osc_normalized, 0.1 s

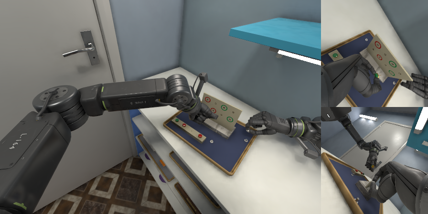R 489 -267 55, 19 70 -68, 7 68 73, 0, tips 15 30 90, 16 48 92, 5 37 57, -8 34 51, -18 34 46. L 499 -149 91, -19 -87 -45, -71 -19 68, 4, tips 14 -26 90, 15 -48 93, 5 -36 57, -8 -35 51, -18 -34 46. Base. Camera 137 6 448, 75 7 -66, 10 -100 0

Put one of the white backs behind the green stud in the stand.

[0.041, 0.026, 0.027, 0.056, 0.104, -0.029, 1.00, 0.000, 0.000, 0.000, 0.000, 0.000, 0.000, 0.000, 0.000, 0.000, 0.000, 0.000, 0.000, 0.000, 0.000, 0.000, 0.008, -0.012, 0.014, -0.036, 0.058, 0.095, 1.00, 0.000, 0.000, 0.000, 0.000, 0.000, 0.000, 0.000, 0.000, 0.000, 0.000, 0.000, 0.000, 0.000, 0.000, 0.000, 0.000, 0.000, 0.000]
